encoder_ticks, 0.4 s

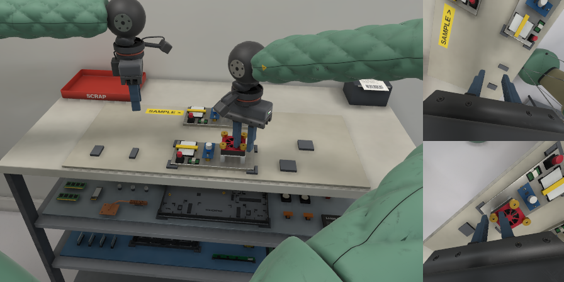R joints 123 45 -125 118 -74 71 80, 678 -194 75, 0 -1 -100, 29 96 -1, 24. L joints 106 39 -96 111 103 -89 3, 701 88 141, 0 0 -100, -93 -36 0, 38. Torso joints 484. Camera -11 -280 569, 79 19 -58, 24 -97 1
3451,2556,630,3387,1209,2861,2961,24,3256,2487,955,3312,3215,1033,2083,38,484

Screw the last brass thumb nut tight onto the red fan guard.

3414,2573,681,3386,1187,2895,2375,24,3257,2487,956,3311,3216,1032,2082,38,483
